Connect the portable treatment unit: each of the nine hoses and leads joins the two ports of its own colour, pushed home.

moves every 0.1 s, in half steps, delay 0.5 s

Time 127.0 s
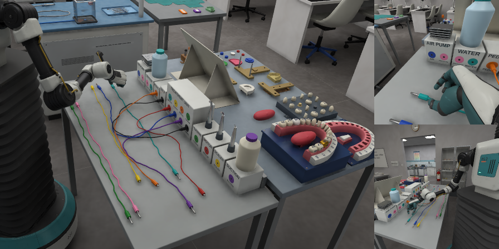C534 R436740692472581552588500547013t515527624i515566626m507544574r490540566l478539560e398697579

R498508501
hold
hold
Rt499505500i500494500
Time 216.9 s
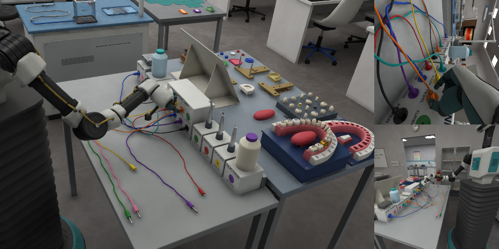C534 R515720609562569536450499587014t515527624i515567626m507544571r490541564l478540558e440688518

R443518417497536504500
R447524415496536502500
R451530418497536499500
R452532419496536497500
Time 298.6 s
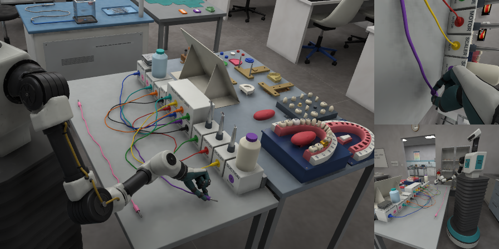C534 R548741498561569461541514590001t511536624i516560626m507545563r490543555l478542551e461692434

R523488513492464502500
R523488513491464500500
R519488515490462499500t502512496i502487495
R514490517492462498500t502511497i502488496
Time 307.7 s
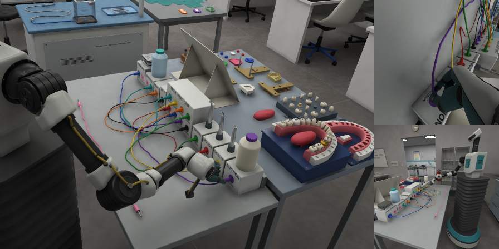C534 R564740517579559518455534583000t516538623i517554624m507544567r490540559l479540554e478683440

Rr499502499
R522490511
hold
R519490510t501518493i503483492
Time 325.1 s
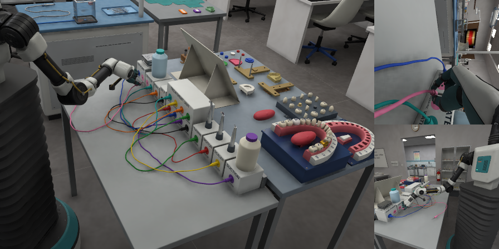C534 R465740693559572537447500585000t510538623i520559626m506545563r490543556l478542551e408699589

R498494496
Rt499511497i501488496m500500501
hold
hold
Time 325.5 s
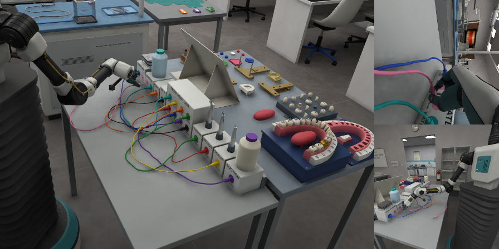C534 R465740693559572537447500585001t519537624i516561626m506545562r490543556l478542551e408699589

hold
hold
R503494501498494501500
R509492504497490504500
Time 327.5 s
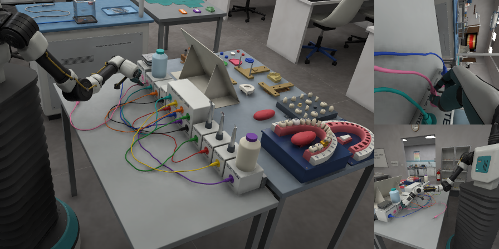C534 R469739694556574538443500582001t516536624i515560626m507545563r490543556l478542551e413695592

R515496506500498500500t501528487i504470486
R506494503t501531485i503467482
R502494504t502533483i506464480
R498496501502502499500t502535481i507462478
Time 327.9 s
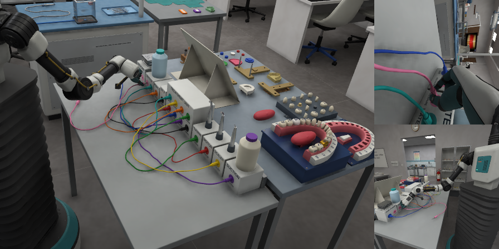C534 R470739695555574539443500582000t516537624i516560626m507545563r490543556l478542551e414694594

R496496500502504499500t501528487i505471486
R496496500t501510497i502489497
Rt501499500i500501500
Rt501497500i500503500
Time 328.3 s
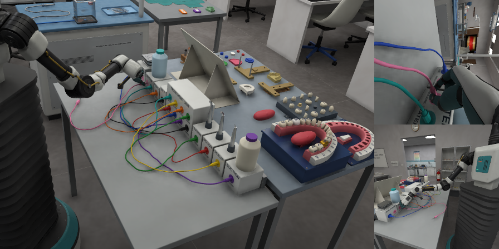C534 R472739696554574539441500581000t517538624i517560626m506545563r490543556l478542551e415693595

Rt500495500i499505500
Rt499492500i499506499m500498503r500498504l501498503
Rt498493500i499503499m500499503r500499503l500499503
Rt499496500m500499507r500498507l500499504
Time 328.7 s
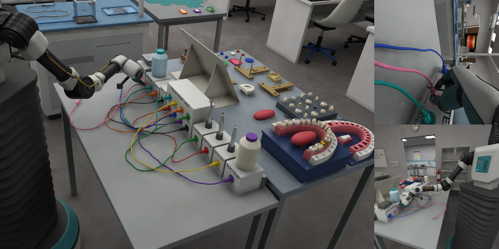C534 R471739696555574539443500582000t517538624i516560626m506545563r490543556l478542551e414694594

Rt499499500i500499500m500501505r500500504l500499502
Rm500500504r500500504l501498504
Rm500500502r500500502
Rm500500502r500500502l501499503
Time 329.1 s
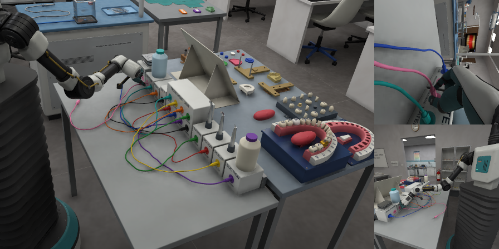C534 R471739696555574539443500582008t517532624i515565626m507544564r490543557l478542552e414694594

Rm500500502r500500502
Rm500500502l500500502
R491498496502504495500m500500502r500499501
R480500493507510487500m500500502
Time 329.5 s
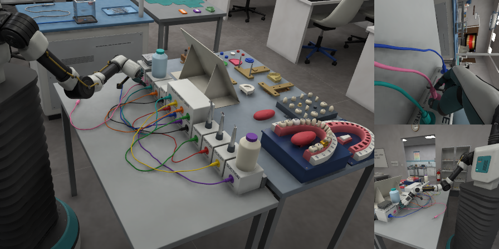C534 R471739696555574539443499582012t515528624i515566625m507544570r490541563l478539557e414694594

R471502488510514481500
R471500488512516480500
R476498490510512485500
R488496495505506493500
R497496499
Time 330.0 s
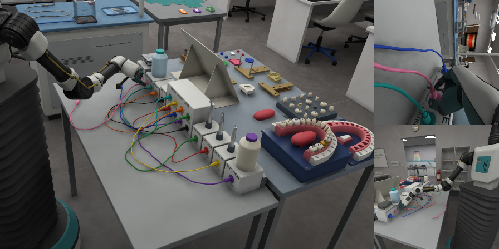C534 R470739695558572538444500583012t515528624i515566625m507543573r490541566l478539560e413694593

hold
Rt500505500i500496500
hold
Ri500495500
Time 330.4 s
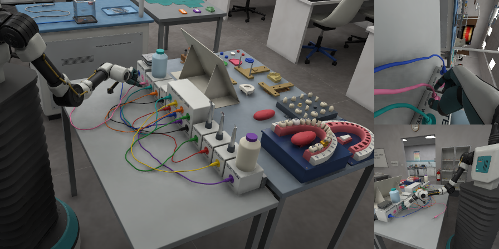C534 R466739693569562537453500588012t515528624i515566625m507543574r490540566l478539560e404701588

Rt499504500i500495500
Rt500503499i501497499
Rt501512496i502488496m500500498r500500498l501501498
Rt500503499i500496499m499500500r501500500l501500500
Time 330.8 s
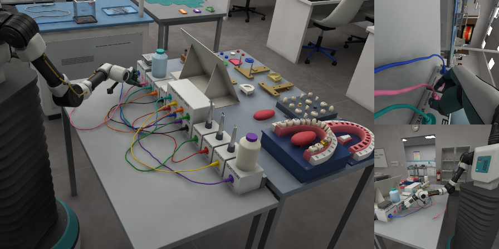C534 R466740693569562537453500588009t515530624i515564625m507543574r490540566l478539560e404701588

Rt501510497i502489497m500500498r500500498l501500498
Rt502520492i504481492m500500497r500500497l500500497
Rt502523490i504478489l501500497
R500496500t503524490i505478489m500500497r500500497l501501497
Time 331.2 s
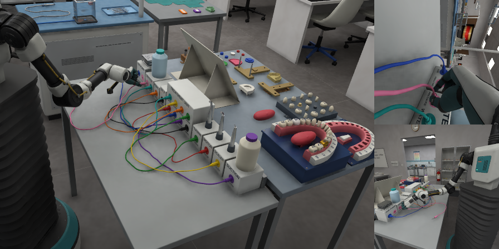C534 R466740693569562537453500588001t515535624i516558625m507543574r490540566l478539560e404701588

R504496503i505477489m500500497r500500497
R506496503m500500497l500500498
R509494504t503524489m500500497r500501497l500500498
R513492507m500500497l500500498
R516490509501500497500t502523490m500500497r500501498l500501498
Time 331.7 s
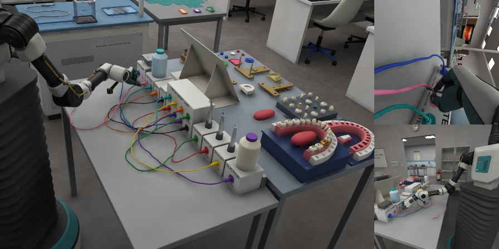C534 R466740693569562537453500588000t516538623i516555624m507544570r490540562l479539556e404701588

R519490510i504478489m500500497r500501498
R524490510
R526490513
R526490515t501522491i503478490m500501499r499501499l500501499
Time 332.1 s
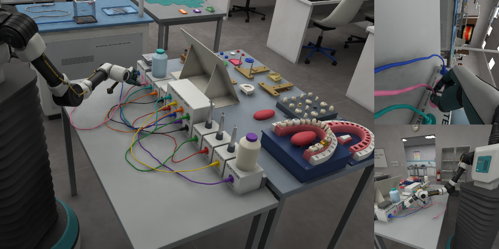C534 R466740694569562537453500588000t516538623i516555624m507544567r490540559l479540554e404701589

R526492513
R525492512
R524490510
Rr500501500
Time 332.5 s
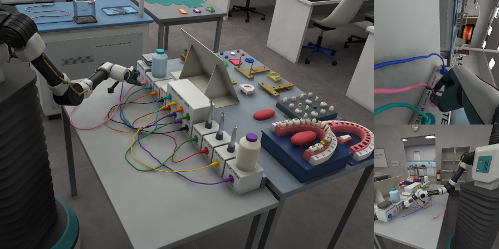C534 R468739694569562537453500588000t517538623i518555624m507544564r490542557l479541552e405699590

Ri503479490
Rt501521491
hold
R521492509
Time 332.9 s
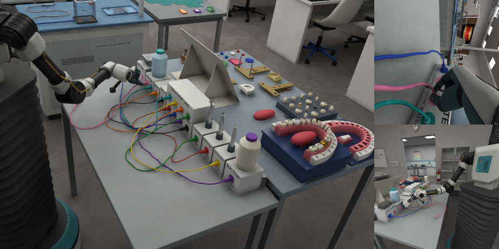C534 R469739695568563537452500588000t516538623i517555624m507545563r490542556l478542551e406699592

R515494506
R506494503
R500496500
R496496497
R496496497t500514495i501485494m500500502r500499502l500499501
R496496497t499502499i499497498m500499506r500496504l500499503
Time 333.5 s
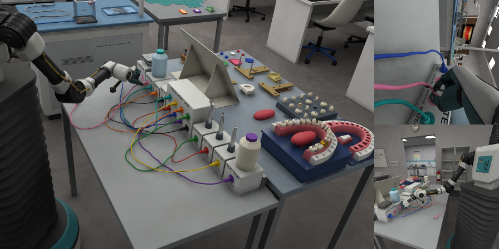C534 R469739695568563537453499588000t518538623i519555624m507545563r490543556l478542551e406699591

Rt498493501i497507501m500497509r500498508l501497506
Rt497492501i496509501m500499508r500499507l501498507
Rt498491501i497509501m499500506
Rt499496500i498504500m500500502r500500502
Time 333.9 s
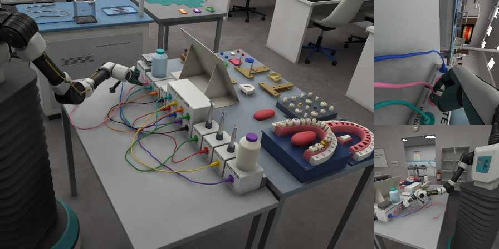C534 R469739695569562537453500588000t517538623i519555625m507545563r490543556l478542551e405700590

Rt500499500i499500500m500501501r500500501
R496494497t500498500i500502500r500500501
R492476493502498499500
R483456486502492499500
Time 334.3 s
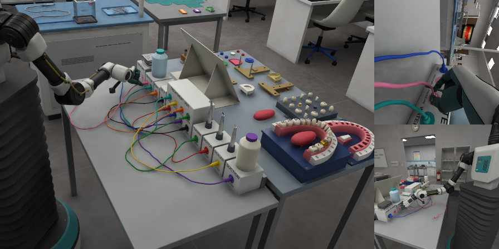C534 R469739695569562537453500588003t516533624i516560625m507542571r490540564l479539557e405700590

R466444475502482499500
R448448462499474498500
R428472455496468502500
R415502453495466503500
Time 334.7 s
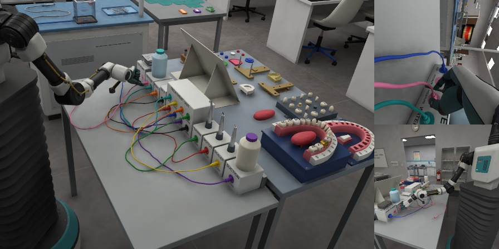C534 R469739695569562537453500588010t515529624i515564626m507544574r490540566l479539559e405700590

R411522453494466506500
R414532451494468506500
R415534448493470504500
R415532444495470503500
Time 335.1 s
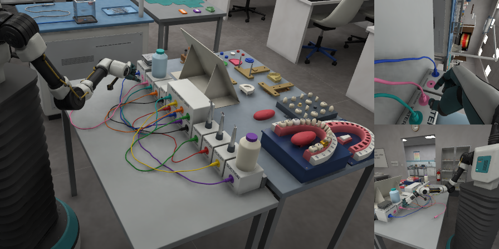C534 R462730690565561545443500582013t515528624i515566626m507544574r490540566l479539559e407701581

R413520445495468503500
R413508445495466503500
R411498448496464502500
R411490450496464502500
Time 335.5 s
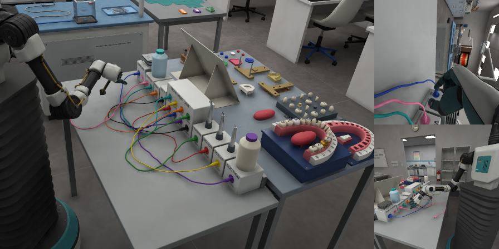C534 R445733681552564556426501567013t515527624i515566626m507544574r490540566l479539559e406703567

R410486451496464502500
R412486452496466502500
R419490455496470502500
R428494460496476505500
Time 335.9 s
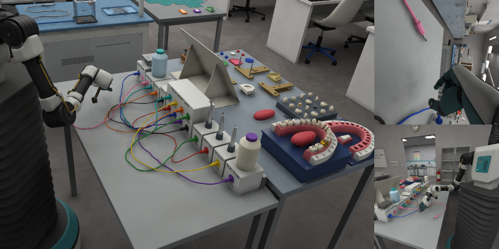C534 R427738669537567564413502549013t515527624i515566626m507544574r490540566l479539559e403703554

R446502468497482504500
R463506479497488504500
R481506490
hold
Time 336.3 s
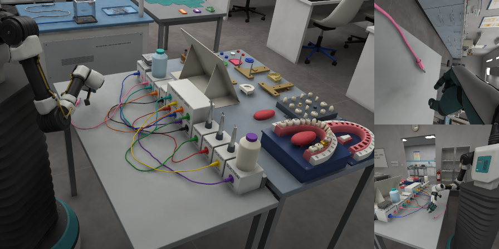C534 R408736659520569570403502526013t515527624i515566626m507544574r490540566l479539559e401702546

R496500502500498500500
hold
R499498503
R499504503
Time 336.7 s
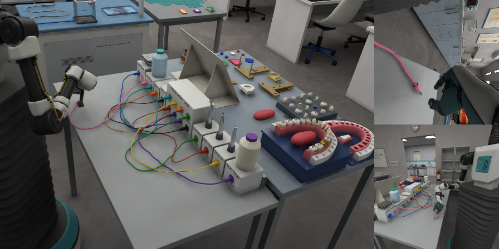C534 R396736652509570571401500512013t515527624i515566626m507544574r490540566l479539559e396702541

R499518503
R499530503
R499538503
R499538503
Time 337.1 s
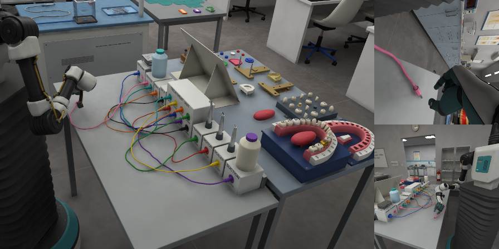C534 R395737651508570571401500511013t515527624i515566626m507544574r490540566l479539559e396702541

R499534503
R498526501
R498518501
R498510501
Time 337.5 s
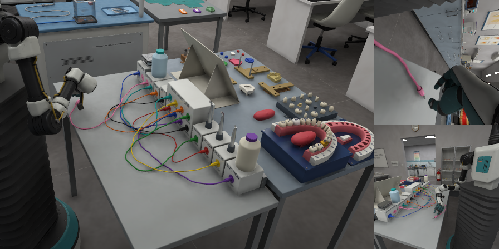C534 R395741651508571570401500511013t515527624i515566626m507544574r490540566l479539559e394703542

hold
hold
Rt500505500i500495500
hold
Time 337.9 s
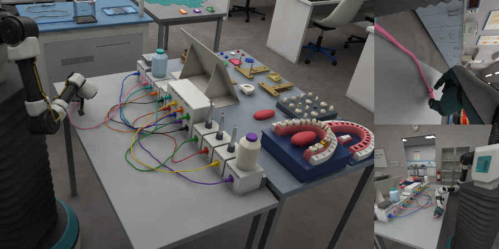C534 R395748652508570571401500511013t515527624i515566626m507544574r490540566l479539559e392704543

Rt501505500i501494500
Rt501504500i501493499
Rt500504500i501493499
Rt500504500i501493500
Rt500501499i500498499
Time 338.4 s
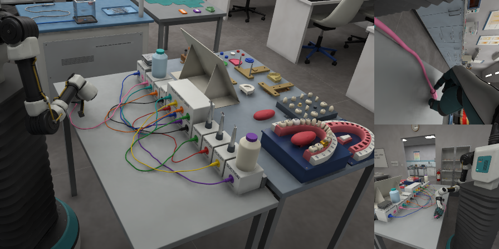C534 R395749652508570571401500511010t514529624i515565626m507544574r490540566l479539559e392704543

Rt501509497i502489496m500500499r500500499l500501499
Rt502518493i503481492m500500497r500500497l501500498
Rt503523491i505476489l501500497
Rm500500497r500500497l501501497
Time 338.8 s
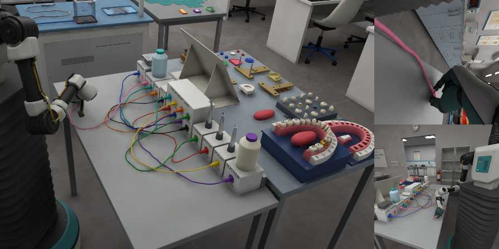C534 R395749652508570571401500511004t515533624i515561626m507544574r490540566l479539559e392704543

Rm500500497r500500497l501500497
Rm500500497r500500497l500500498
Rm500500497r500500497l500500498
hold
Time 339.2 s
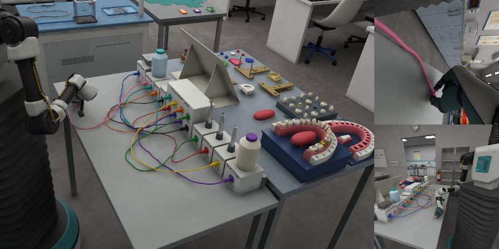C534 R395749652508570571401500511001t515535624i516559625m507544573r490540565l479539558e392704543

Rm500500497r500501497l500501498
R504492507499502498500
R511474517499506498500m500500497r500501498l500501498
R526462536501514497500t502519493i504480492m500500497r500501498
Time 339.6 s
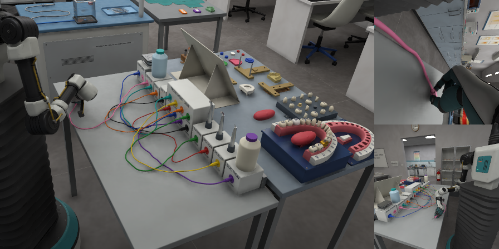C534 R395749652508570571401500511001t515536624i516558625m507544569r490540561l479539554e392704543

R543460554503522496500t501512497i502487496l500501499
R555468568503528496500t501509498i501490497m500501498r500501499l500501499
R565476574503534496500r499502499
R570480574501536497500t502511496i502488496
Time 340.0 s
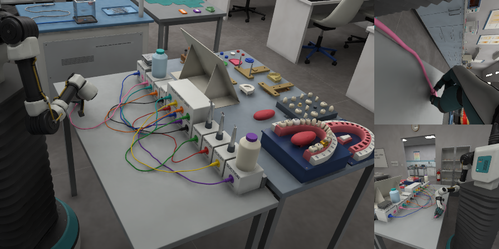C534 R396748652509571570401500512001t515536624i516558625m507544566r490541558l479540552e392704543

R572480570499536498500t502514495i502486495
R574476569500536500500t503516494i503484494
R573470567500534500500t502518493i503481492
R570464566502530499500t503520492i504479491
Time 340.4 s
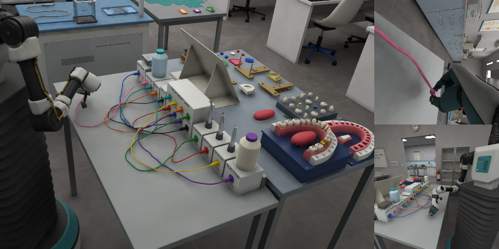C534 R408741665524569568405502531002t515535624i516559626m507545562r490542556l478542551e393706553

R572460566504530498500t503522491i505477490
R572462566504532498500i504477490
R574468565504532500500
R574484565504532500500
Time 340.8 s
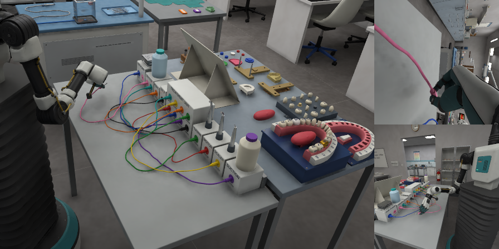C534 R422737678538569561414502551002t515535624i516559625m507545562r490543556l478542550e395707564

R573506563501532502500
R562526555499528503500
R548540542497522504500
R532544526496516502500
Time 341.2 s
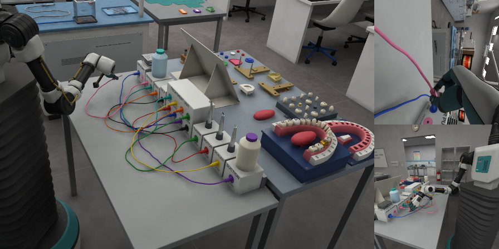C534 R438730692551568552428501569001t515536624i516558625m507545562r490543556l478542550e398705579

R519534515496508502500
R510522506498504501500
Rt503518493i502480491
Rt502511496i500487495
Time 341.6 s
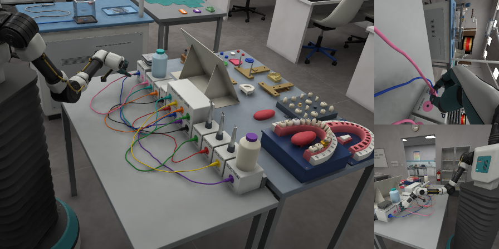C534 R453733704559569541443499582001t515536624i518558626m507545562r490543556l478542550e400700595

Rt502509497i500490496
Ri501490497
hold
R500496500498502501500
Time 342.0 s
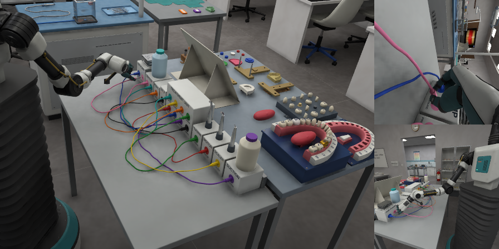C534 R457740707560571536448500586001t515536624i517558626m507545562r490543556l478542550e401696602

R505494502497504504500
R507492505498504505500
R506492503
R505496502
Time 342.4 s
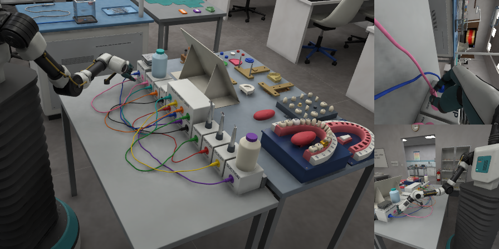C534 R457740707560571536448500586002t516535624i516559625m507545562r490543556l478542550e401696602

R503496501
R504494503
R504494503
R504496503
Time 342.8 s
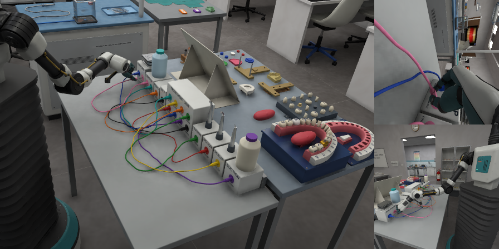C534 R459739708559573534450500587002t516535624i516559626m507545562r490543556l478542550e402695604

R503498501
R503496501
hold
hold
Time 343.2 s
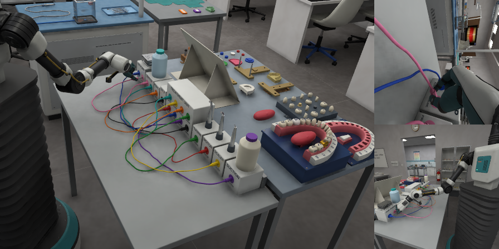C534 R460739708559573534450500587002t516535624i516559626m507545562r490543556l478542550e402694605

hold
R503496501t501514495i503484494m500500501
R508496502t501516495i503483493
R512494505500498500500t501517495i503482493
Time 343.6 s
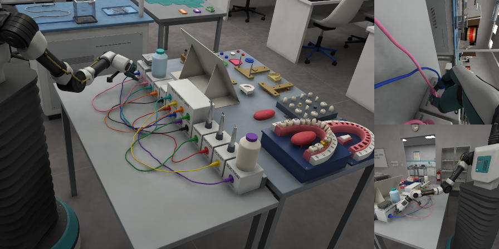C534 R461739709559573534450500587002t516535624i516559626m507545562r490543556l478542550e403693606

R515492506t501519493i503481492
R517492507499496498500t501523491i504478490
R519492506t501526489i505474488
R508496502t502530486i506471485
R503496501502502499500t502533484i505467482
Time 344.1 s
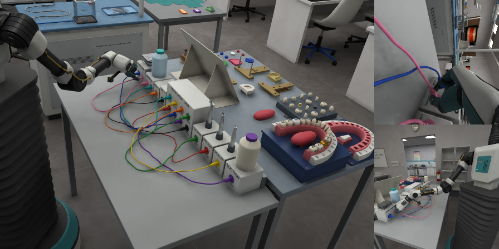C534 R462739709559573534450500587002t516535624i516558625m507545563r490543556l478542550e404693607

R499496498t503536481i507465479
R496496497t502528487i505472486
R496498497499502498500t500510497i501490497
Rt501499500i500501500
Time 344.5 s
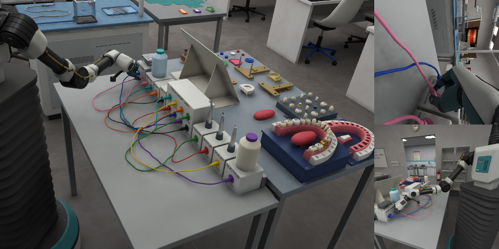C534 R464739710558574535448500586001t517536624i517558625m507545563r490543556l478542550e406690609

Rt500497500i499503500
Rt501495500i500504500
Rt499494500i499505499m500499505r500498504l500499504
Rm500500504r500499504l500499503
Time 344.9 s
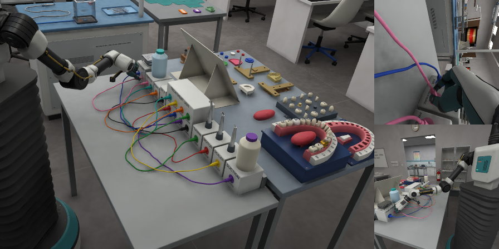C534 R463739710559573534449500586001t516536624i516558625m507545563r490543556l478542550e405691608

R497494499m499500505r500498507l501498506
Ri500501500r500499504l501499502
Ri500500501m500498505r500500503l501498503
Rr500500502l501499503
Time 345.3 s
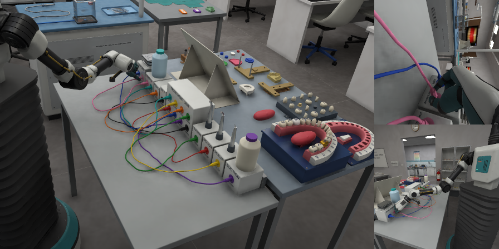C534 R463739710559573534450500586007t517532624i516562626m507545563r490543556l478542551e405691608

Rm500499504r500500502
Rr500500502
Rl500501501
R491498496503502496500r500499501
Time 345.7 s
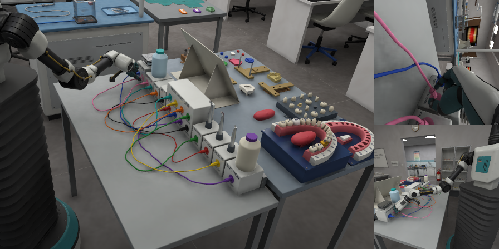C534 R464739710559573534450500586012t516528624i515566625m506545569r490541562l478540556e405691608

R481500490507504487500l500500501
R472502486511504483500
R470502487512504480500m500500501
R478500489508502485500
hold
